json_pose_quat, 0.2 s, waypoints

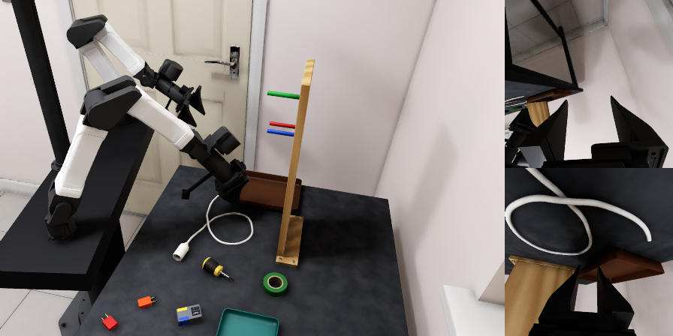R 501 -119 58, 63 11 -77, -17 99 1, 30. L 346 308 101, 85 -20 -49, 33 92 19, 75. Camera 504 -1029 828, 4 81 -58, 100 -1 6
{"right": {"position": [0.501, -0.119, 0.058], "rotation": [0.338, -0.079, 0.937, 0.033], "gripper": 0.030}, "left": {"position": [0.346, 0.308, 0.101], "rotation": [0.503, 0.195, 0.842, -0.003], "gripper": 0.075}}

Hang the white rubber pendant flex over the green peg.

{"right": {"position": [0.501, -0.120, 0.036], "rotation": [0.336, -0.078, 0.938, 0.029]}}
